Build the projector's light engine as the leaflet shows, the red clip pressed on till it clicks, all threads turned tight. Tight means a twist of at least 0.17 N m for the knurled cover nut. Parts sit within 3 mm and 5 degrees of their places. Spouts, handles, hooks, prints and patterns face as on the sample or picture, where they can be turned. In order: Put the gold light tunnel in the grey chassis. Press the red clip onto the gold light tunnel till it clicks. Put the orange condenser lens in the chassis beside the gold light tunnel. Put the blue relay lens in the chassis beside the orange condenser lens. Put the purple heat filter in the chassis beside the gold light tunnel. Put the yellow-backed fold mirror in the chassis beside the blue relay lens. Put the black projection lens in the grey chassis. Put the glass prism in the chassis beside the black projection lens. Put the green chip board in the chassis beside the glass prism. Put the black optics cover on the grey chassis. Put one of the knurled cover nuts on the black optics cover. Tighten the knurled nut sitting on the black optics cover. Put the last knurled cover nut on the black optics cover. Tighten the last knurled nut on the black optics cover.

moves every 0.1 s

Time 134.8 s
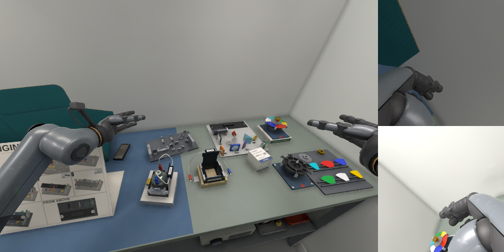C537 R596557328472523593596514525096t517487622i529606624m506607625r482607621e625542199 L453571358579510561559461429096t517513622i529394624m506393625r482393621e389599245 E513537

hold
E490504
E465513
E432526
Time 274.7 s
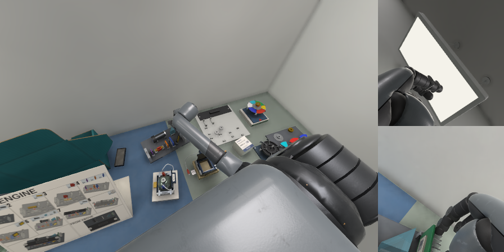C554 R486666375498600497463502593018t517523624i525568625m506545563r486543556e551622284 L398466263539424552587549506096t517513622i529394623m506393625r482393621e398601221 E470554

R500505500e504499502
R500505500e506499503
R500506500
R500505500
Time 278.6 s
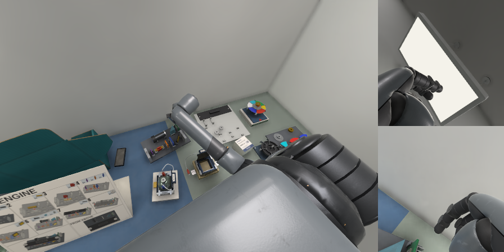C554 R486654375498600497463502593026t517518623i526575625m506544575r487540567e553621286 L398466263539424552587549506096t517513622i529394623m506393625r482393621e398601221 E470554

Rt500489501i501513501m500503519
Rt500478500i502522500m500524541
Rt500474498i502522499m500548544
Rt500479497i502519497m500559530
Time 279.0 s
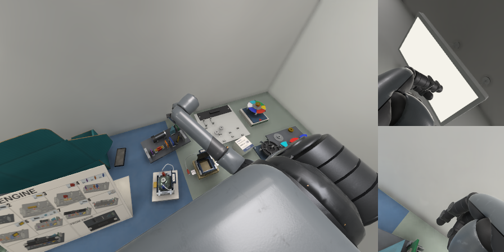C554 R486654375498600497463502593053t516503625i528592626m506553605r487540567e553621286 L398466263539424552587549506096t517513622i529394623m506393625r482393621e398601221 E470554

Rm500537511
Rm500522501
hold
hold
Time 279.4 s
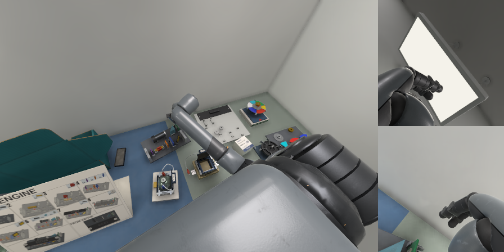C554 R486654375497600497463502593096t516487622i529606623m506605625r487540567e553621286 L398466263539424552587549506096t517513622i529394623m506393625r482393621e398601221 E470554

hold
hold
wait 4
R506499503502500500500t500511502i500496502m500496500
R513499506505500501500t500517502i499490502m500491500
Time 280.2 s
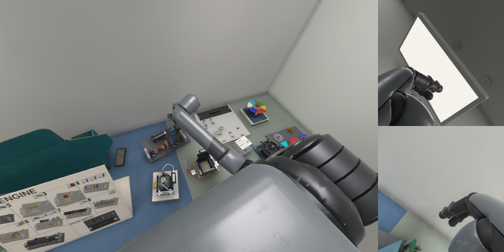C554 R488654376497600499463500593096t516492623i529604624m506605625r487540567e554621286 L398466263539424552587549506096t517513622i529394623m506393625r482393621e399601221 E470554

R523500510510500503500t500517502i499489501m500489500
R531502515513500503500t500512500i499488500m500489500
R540505520515501503500t500511500i499490500m500489500
R545506523515501503500t500513500i499489500m500489500
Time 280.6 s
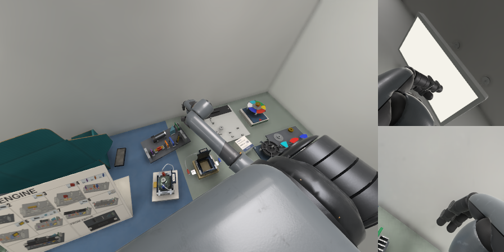C554 R502655384493598519464480591064t517509624i527589625m506590625r487540567e563621281 L398466263539424552587549506096t517513622i529394623m506393625r482393621e398601221 E470554

R547507525512501502500t500516500i499489500m500488500
R547506527507500501500t500513500i499490500m500488500
R547506528501500499500t500509500i499489500m500488500
R547506528495501498500t500507500i499488500m500487500
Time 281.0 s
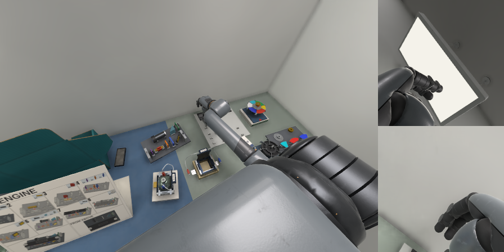C554 R522658396493596526464473590036t517524624i526576625m506576625r487540567e573618281 L398466263539424552587549506096t517513622i529394623m506393625r482393621e398601221 E470554

R547506529489501497500t500502500i499488500m500488500
R545507529485501496500t500503500i499493500m500494500
R537509524485501496500t500502499i500497499m500498499e513475538
R527511518487500497500t501512497i500494498m500495498r500500498e504480531
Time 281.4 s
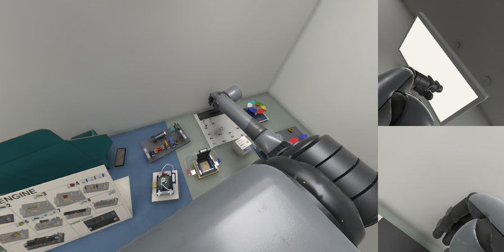C554 R540662406498600505464494593023t517527624i525566625m506567624r487540567e581608297 L398466263539424552587549506096t517513622i529394623m506393625r482393621e398601221 E470554

R515513510492500498500t500501499i500498499m500498499r500499500e497490519
R504513502496500499500t501506498i500495499m500495499r500500499
R500508499t500495501i500502501m500501501r500500501
hold
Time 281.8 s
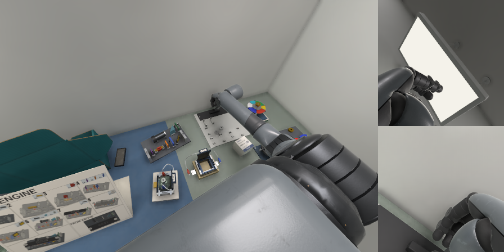C554 R542666408499600500464500593016t517531622i525563624m506564624r487540566e580606302 L398466263539424552587549506096t517513622i529394623m506393625r482393621e399601221 E470554

hold
hold
R501505500
R502509500
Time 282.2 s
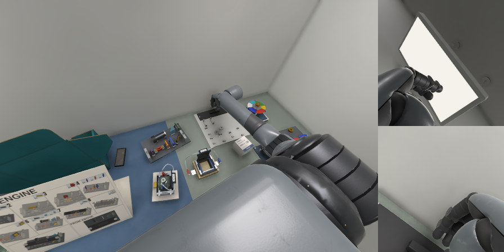C554 R542667408499600500464500593021t517528623i525565625m506565625r487540566e579606302 L398466263539424552587549506096t517513622i529394623m506393625r482393621e398601221 E470554

R502512500500500499500
R501514500
R500514500
R500513500
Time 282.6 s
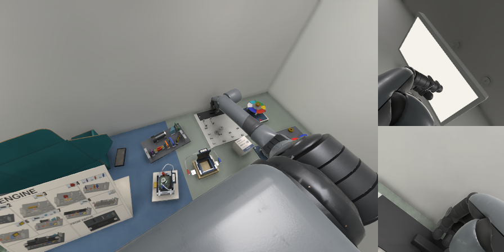C554 R543673408500600500464500593021t517528623i525565625m506565625r487540566e577607303 L398466263539424552587549506096t517513622i529394623m506393625r482393621e399601221 E470554

R500510500
R500506500
R500502500501500500500
hold
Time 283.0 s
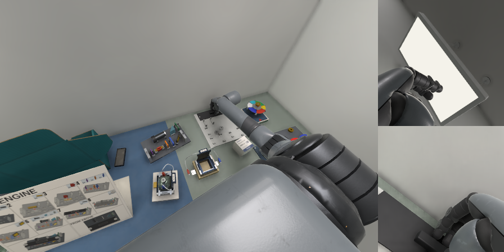C554 R543676408500600500464500593021t517528623i525565625m506565625r487540566e576607303 L398466263539424552587549506096t517513622i529394623m506393625r482393621e399601221 E470554

hold
hold
Rt500502500i500497500m500497500
Rt500504500i500495500m500495500
Rm500495500
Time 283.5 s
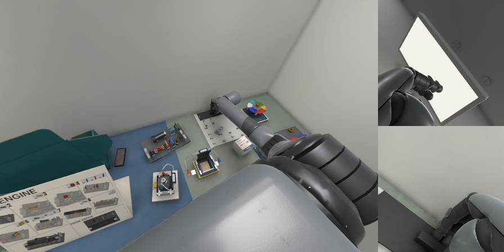C554 R543676408500600500464500593016t517530623i525562625m506562625r487540566e576607303 L398466263539424552587549506096t517513622i529394623m506393625r482393621e399601221 E470554

Rt500503500i500495500m500495500
Rt500503501i500495500m500495500
Rt500498501i500497500m500500499
Rt500506498i500497498m500497498
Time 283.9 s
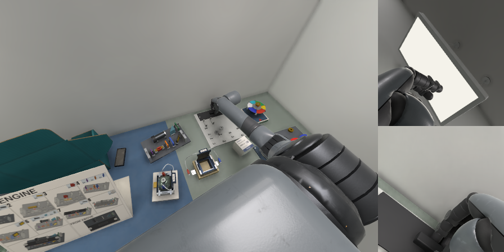C554 R543676408500600500464500593013t517530624i525559625m506560625r487540566e576607303 L398466263539424552587549506096t517513622i529394623m506393625r482393621e399601221 E470554

Rt501513495i500495497m500495497r500500497
Rt502519493i499493497m500492497
R500500500t502517495r500500497
Ri499491498m500492497r500500497
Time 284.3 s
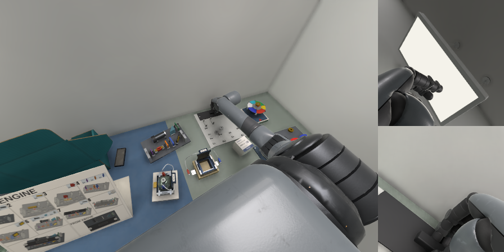C554 R543676408500600500464500593010t517533623i525559624m506559624r487540563e576607303 L398466263539424552587549506096t517513622i529394623m506393625r482393621e398601221 E470554

Ri499491497r500500497
hold
Rr500500497
hold
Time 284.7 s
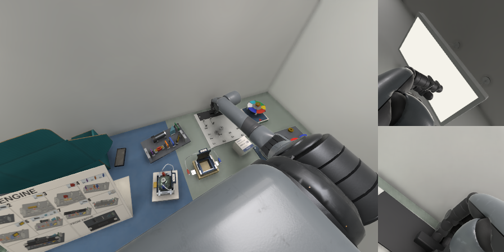C554 R543676408500600500464500593009t517533623i525559624m506559624r487540560e576607303 L398466263539424552587549506096t517513622i529394623m506393625r482393621e399601221 E470554

hold
R500491500t502516494r500501498
R499481499
R497470497
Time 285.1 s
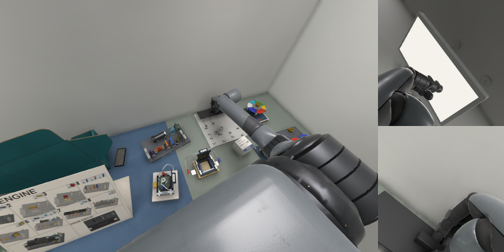C554 R543671408500600500464500593009t517533623i525559624m506559624r487541558e578607302 L398466263539424552587549506096t517513622i529394623m506393625r482393621e399601221 E470554

R493464493r500501499
R481467483500499500500
R470476473500497500500
R462485467500496500500
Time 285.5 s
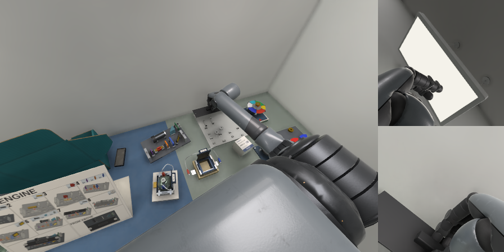C554 R533658399500600501462499592009t517533623i525559624m506559624r487542557e582607297 L398466263539424552587549506096t517513622i529394623m506393625r482393621e398601221 E470554

R460490466500497500500
R460493465499497500500
R460494465499497500500
R460494465500496500500
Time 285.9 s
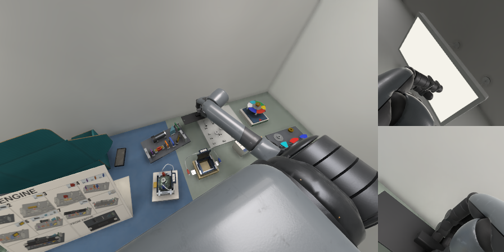C554 R516655384500600501458499591009t517533623i525559624m506559624r487542557e580612291 L398466263539424552587549506096t517513622i529394623m506393625r482393621e399601221 E470554

R460494465500496500500
R460494465499497500500
R460494465499497500500
R459493465500497500500
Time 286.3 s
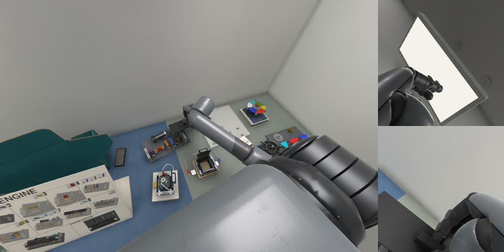C554 R499652368501600501453500588009t517533623i525559624m506559624r487542557e575616286 L398466263539424552587549506096t517513622i529394623m506393625r482393621e399601221 E470554

R459493465500496500500
R460493465499496500500
R461494465499497500500
R460495465500497500500e482506498
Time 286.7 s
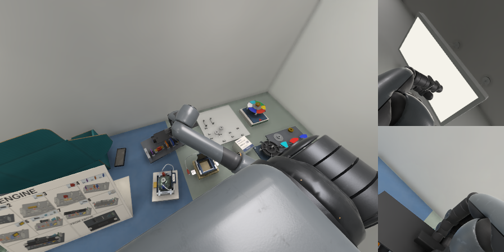C554 R481649353501600500449500586009t517533623i525559624m506559624r487542557e568619283 L398466263539424552587549506096t517513622i529394623m506393625r482393621e399601221 E470554

R461498466500497500500
R469507473500497501500
R479516481
R490518491499499500500
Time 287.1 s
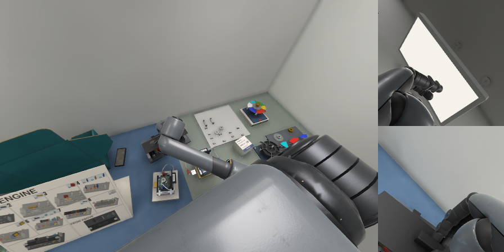C554 R470652343500600501446499584009t517533623i525559624m506559624r487542557e562621282 L398466263539424552587549506096t517513622i529394623m506393625r482393621e399601221 E470554

R497516497
R500509500
hold
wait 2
R501501500501499500500
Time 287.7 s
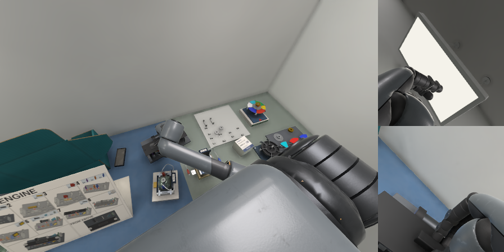C554 R469656342500600500446500584009t517533623i525559624m506559624r487542557e561622281 L398466263539424552587549506096t517513622i529394623m506393625r482393621e399601221 E470554

R501502500502499501500
R500503499503499501500
R500503499503499501500
R500504499503499501500
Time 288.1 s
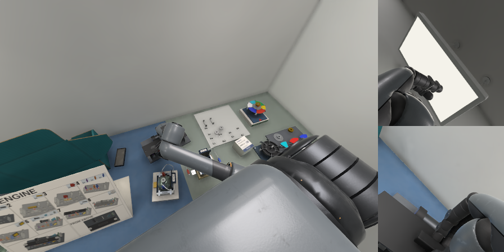C554 R469657342499600503445497583009t517533623i525559624m506559624r487542557e562622280 L398466263539424552587549506096t517513622i529394623m506393625r482393621e398601221 E470554

R500505500
R500505500
R500505500
R500505500
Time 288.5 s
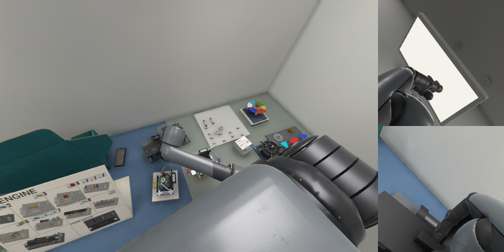C554 R469660342498600505444495583009t517533623i525559624m506559624r487542557e563622279 L398466263539424552587549506096t517513622i529394623m506393625r482393621e399601221 E470554

R500505500
R500505500
R500505500
R500505500
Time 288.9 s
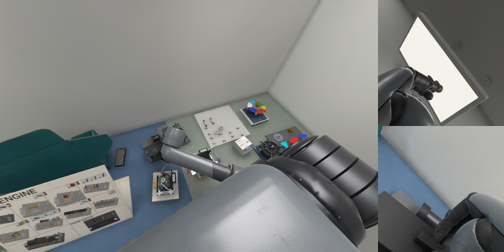C554 R469662342498600505444495583009t517533623i525559624m506559624r487542557e563622279 L398466263539424552587549506096t517513622i529394623m506393625r482393621e399601221 E470554

R500505500
R500505500
R501506499
R500500500
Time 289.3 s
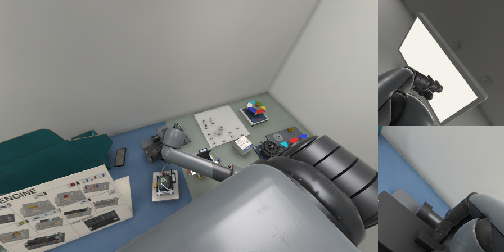C554 R469663343498600506444494583009t517533623i525559624m506559624r487542557e563622279 L398466263539424552587549506096t517513622i529394623m506393625r482393621e398601221 E470554

Rt502515495i499492497m500491496r500501499
hold
hold
hold
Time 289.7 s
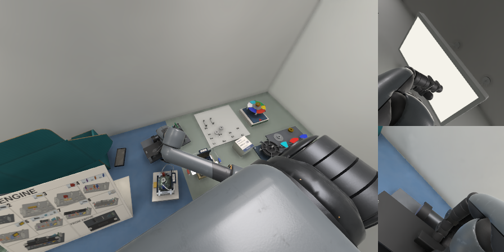C554 R469663342498600505444495583009t517533623i525559624m506559624r486543556e563622278 L398466263539424552587549506096t517513622i529394623m506393625r482393621e399601221 E470554

hold
Rt502514496i499493498m500493497
R501500500t501506498i500497499m500497498
Rt500499500i500501500m500501500
hold
Rt500498500i500502500m500502500
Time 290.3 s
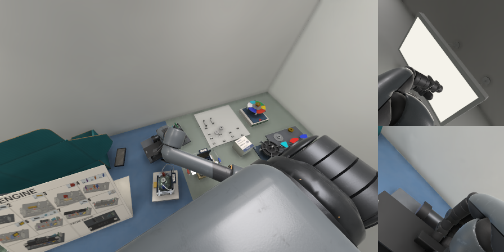C554 R469663342498600505444495583014t517531623i525561624m506561624r486543556e563622278 L398466263539424552587549506096t517513622i529394623m506393625r482393621e399601221 E470554

Rt500498500i500502500m500502500
Rt500498500i500502500m500502500
Ri500502500m500502500r500500501
Ri500503500m500503500r500499505
R500499499
R500497499r500499505
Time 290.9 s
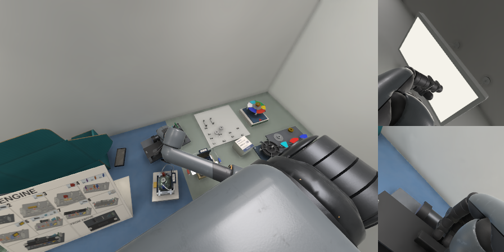C554 R469663342498600505444495583019t517529623i525564624m506564624r487542560e563622278 L398466263539424552587549506096t517513622i529394623m506393625r482393621e399601221 E470554

R500492500t500499501r500499505
R500485500r500499505
R500476500r500499504
R500470500
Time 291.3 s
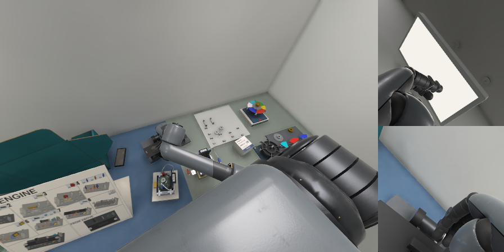C554 R469655342498600505444495583020t517528624i525565624m506564624r487541566e563622279 L398466263539424552587549506096t517513622i529394623m506393625r482393621e399601221 E470554

R500472500r500499501
R500479500
R500489500
R500496500
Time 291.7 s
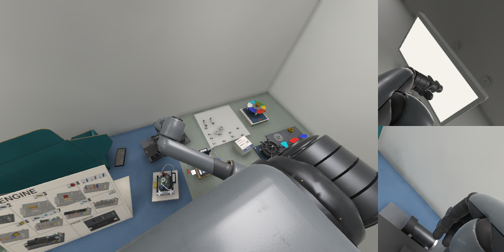C554 R469647342498600505444495583020t517528624i525565624m506565624r487540566e562622281 L398466263539424552587549506096t517513622i529394623m506393625r482393621e399601221 E470554

hold
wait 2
Rt500498500i500504501m500499499
Rt500488502i502515503m500490492
Rt500473501i503529502m500482475
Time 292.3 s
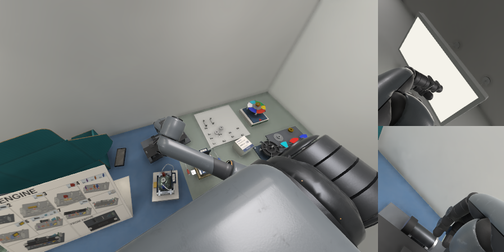C554 R469647342498600505444495583028t517522625i526574627m506559620r487540566e562622281 L398466263539424552587549506096t517513622i529394623m506393625r482393621e399601221 E470554

Rt500465499i503534499m500480462
Rt500470496i502526496m500491463
Rm500498479
Rm500499490
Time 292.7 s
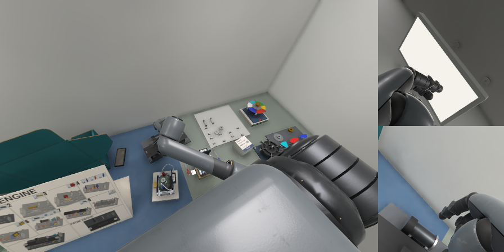C554 R469647342498600505444495583069t516489622i529604624m506545580r487540566e562622281 L398466263539424552587549506096t517513622i529394623m506393625r482393621e399601221 E470554

Rm500499495
hold
hold
hold
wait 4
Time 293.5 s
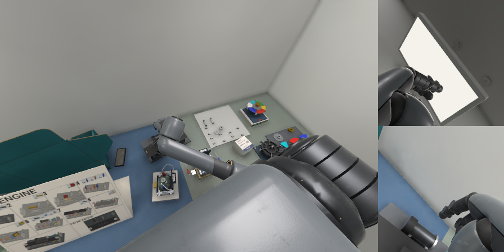C554 R469647342498600505444495583071t516488622i529605624m506543575r487540566e562622281 L398466263539424552587549506096t517513622i529394623m506393625r482393621e399601221 E470554

R507499503t500510502i499492501
R516499506500499500500t501516502i499487501
R527502510500498500500t500518502i498484501
R537505514499497500500t500514500i499486500
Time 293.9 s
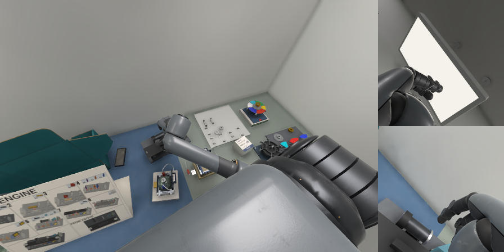C554 R476647345499600505443495582051t517501624i528593625m506543575r487540566e567620280 L398466263539424552587549506096t517513622i529394623m506393625r482393621e399601221 E470554

R543506517499496500500t500512500i499487500
R547508519499496500500t500507500i499493500m500500499e538484499
R549509520499497499500t501521498i499481498m500500497r500500498
R549508520499497499500t500502500i500497500m500501500r500500501
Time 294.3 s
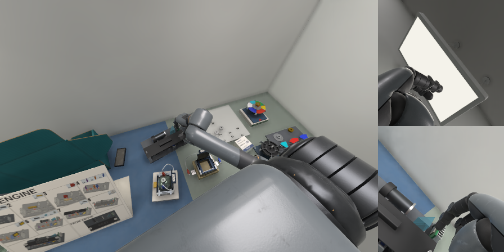C554 R495651353499600504439496579030t517515623i526579625m506544574r487540566e582614279 L398466263539424552587549506096t517513622i529394623m506393625r482393621e398601221 E470554

R548508520499496500500t500511499i499489499m500500499r500500499
R549508520499496500500t500492501i501507501m500500501r500500501
R549508520500497499500m500500501
R549508520500497499500
